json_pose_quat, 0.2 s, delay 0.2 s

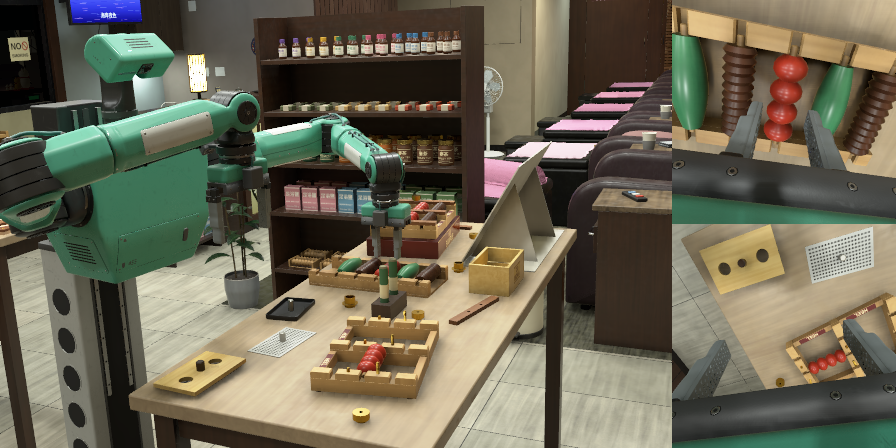R 489 -109 271, 0 0 -100, 0 100 0, 110. L 448 436 77, 0 0 -100, 99 16 0, 41. Base. Camera 1425 -1107 608, -57 78 -24, 81 58 -5
{"right": {"position": [0.489, -0.109, 0.271], "rotation": [0.001, 0.000, -1.000, 0.001], "gripper": 0.110}, "left": {"position": [0.448, 0.436, 0.077], "rotation": [0.002, -0.649, -0.761, -0.001], "gripper": 0.041}, "base": [0.000, 0.000, 0.000]}

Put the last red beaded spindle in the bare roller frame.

{"left": {"position": [0.448, 0.436, 0.072]}}
